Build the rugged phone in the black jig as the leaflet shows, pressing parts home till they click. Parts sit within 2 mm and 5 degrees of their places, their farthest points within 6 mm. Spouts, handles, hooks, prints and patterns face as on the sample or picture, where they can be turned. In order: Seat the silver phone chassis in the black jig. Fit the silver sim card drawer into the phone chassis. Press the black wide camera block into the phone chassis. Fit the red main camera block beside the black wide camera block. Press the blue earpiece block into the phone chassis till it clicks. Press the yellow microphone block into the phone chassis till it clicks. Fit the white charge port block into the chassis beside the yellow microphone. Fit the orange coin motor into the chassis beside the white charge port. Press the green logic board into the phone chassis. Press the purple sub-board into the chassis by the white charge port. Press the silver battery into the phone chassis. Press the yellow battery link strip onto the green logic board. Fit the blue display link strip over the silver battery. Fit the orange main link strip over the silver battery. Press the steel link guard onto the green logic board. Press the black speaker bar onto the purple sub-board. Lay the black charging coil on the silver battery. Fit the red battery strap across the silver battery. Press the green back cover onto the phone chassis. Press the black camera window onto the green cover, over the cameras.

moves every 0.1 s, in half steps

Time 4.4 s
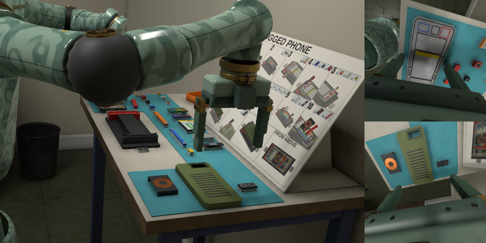C519 R527576437500600500594500534110e478532385 L454599563500600500594500535092e412551620

L500508500
hold
hold
L498498499500500500460
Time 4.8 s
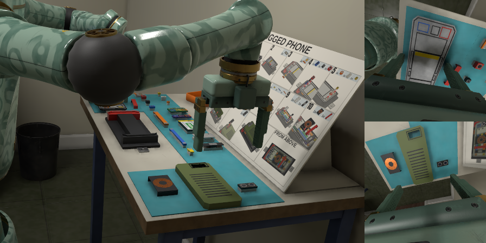C519 R527576437500600500594500534110e478532385 L455600563500600500594500535092e412552620

L498498499500500500460
L498500499500500500460
L500500500500500500490
L500498500500500500490
L500492500500500500490
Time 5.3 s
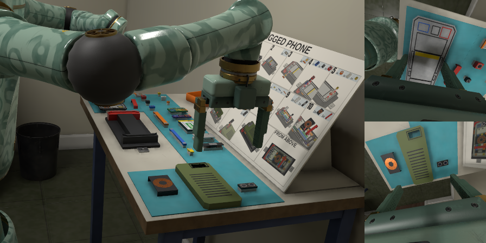C519 R527576437500600500594500534110e478532385 L455600563500600500594500535075e412552620

L499482497
L505468485
L512458468
L522460444
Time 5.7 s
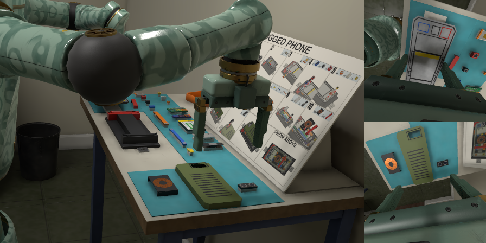C519 R527576437500600500594500534110e478532385 L457593558500600500594500535075e416547619

L529466423
L534476414
L535486411498500499500e577494435
L537492411e571502429
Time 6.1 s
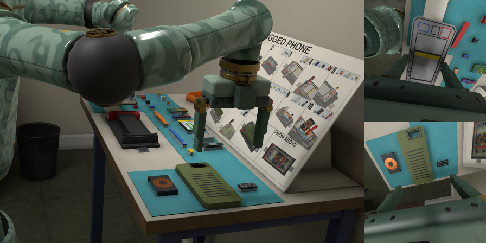C519 R527576437500600500594500534110e478532385 L464589539499600500594501535075e433543607

L538498410
L538502410
L535506411
L534510412
